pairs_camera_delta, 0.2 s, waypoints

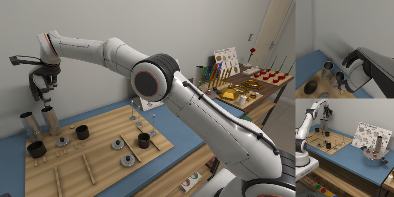R -484 5 667, -13 92 38, -77 -33 54, 64, tips 21 24 177, 33 109 178, 9 109 178, -14 57 94, -30 55 84. Base. Camera 571, 2 -86 -50

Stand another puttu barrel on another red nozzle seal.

position x=-1 y=+35 z=+20 rotation rx=+0.3 ry=+0.8 rz=+0.0 grip=-1 thumb thumb_x=+0 thumb_y=+0 thumb_z=+0 index index_x=+0 index_y=+0 index_z=+0 ring ring_x=+0 ring_y=+0 ring_z=+0 little little_x=+0 little_y=+0 little_z=+0 | base forward=+0 left=+0 turn_left=+0.0
